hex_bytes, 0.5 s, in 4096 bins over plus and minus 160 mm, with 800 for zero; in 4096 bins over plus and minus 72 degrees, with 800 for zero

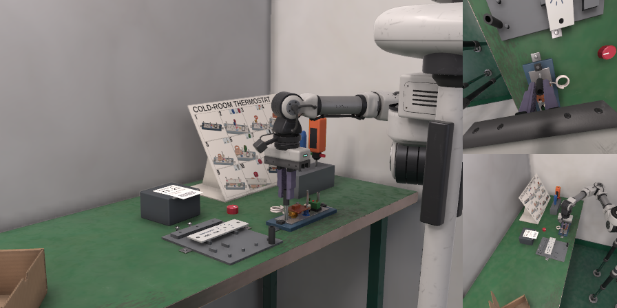R 137 398 1344, 0 100 0, -72 0 69, 15. Base. Camera 1284, 0 21 98, 100 1 0

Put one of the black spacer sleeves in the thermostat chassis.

7FB800885800800800EAF800800800
